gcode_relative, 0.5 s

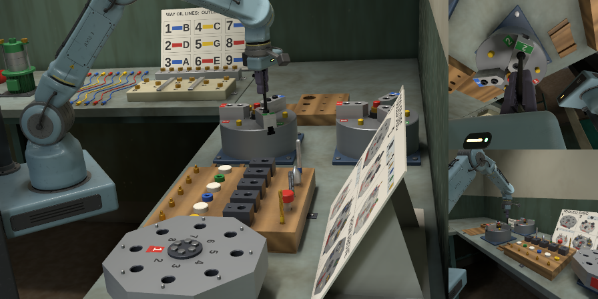R 570 -222 191, 1 -1 -100, -90 -43 0, 7. Base. Camera -163 -1643 622, 37 86 -35, 90 -42 -9

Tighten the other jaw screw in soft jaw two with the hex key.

G91 G1 X0.0 Y-1.7 Z-0.6 A0.0 B-0.1 C-6.2 S0.0
